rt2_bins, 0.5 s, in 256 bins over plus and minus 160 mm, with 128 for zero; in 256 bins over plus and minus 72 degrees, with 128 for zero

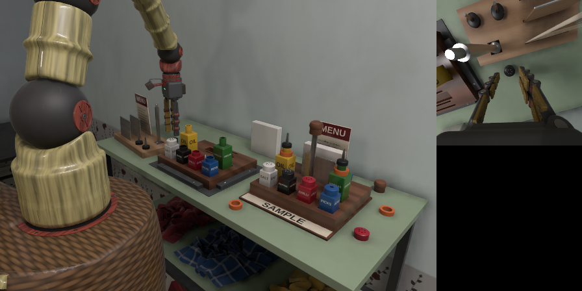R 626 234 56, -1 -1 -100, 53 85 -1, 48. Base. Camera -282 -546 460, 78 50 -37, 54 -84 1

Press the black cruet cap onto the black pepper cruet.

0 128 129 115 128 127 127 162 128 128 128
